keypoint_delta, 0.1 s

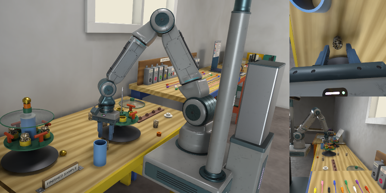R -140 502 996, 0 100 0, -94 0 33, 41. Base. Camera 570, 2 29 96, 100 -7 0

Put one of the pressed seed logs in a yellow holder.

R500507500 B500500500
